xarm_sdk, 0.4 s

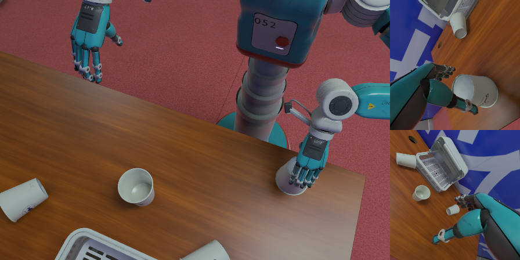R 354 -217 1063, 0 0 -100, 100 0 0, 63, tips 10 -8 81, 14 69 82, 3 70 83, -8 70 80, -19 69 68. L 322 139 842, 0 0 -100, -100 0 0, 63, tips 10 8 81, 14 -69 82, 3 -70 83, -8 -70 80, -19 -69 68. Camera 591 55 1459, -39 -21 -90, -38 92 -5
right.set_servo_cartesian([354.1, -217.0, 1063.2, -179.9, 0.0, 90.0])
right.set_gripper_position(850)
right.move_thumb(9.8, -7.6, 81.3)
right.move_index(13.9, 69.4, 82.1)
right.move_middle(2.6, 69.8, 82.7)
right.move_ring(-8.3, 70.1, 80.3)
right.move_little(-18.6, 68.6, 67.6)
left.set_servo_cartesian([321.7, 138.5, 842.0, 180.0, 0.0, -90.0])
left.set_gripper_position(850)
left.move_thumb(9.9, 7.6, 81.3)
left.move_index(13.9, -69.4, 82.1)
left.move_middle(2.6, -69.7, 82.7)
left.move_ring(-8.3, -70.2, 80.2)
left.move_little(-18.6, -68.6, 67.6)

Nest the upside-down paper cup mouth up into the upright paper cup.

right.set_servo_cartesian([354.6, -217.2, 1062.9, -179.9, 0.0, 90.0])
left.set_servo_cartesian([321.2, 142.4, 818.4, 179.9, 0.0, -90.0])
left.set_gripper_position(761)
left.move_thumb(10.0, 1.6, 82.0)
left.move_index(13.9, -63.5, 82.8)
left.move_middle(2.6, -64.7, 82.7)
left.move_ring(-8.3, -65.2, 80.2)
left.move_little(-18.6, -65.7, 69.6)
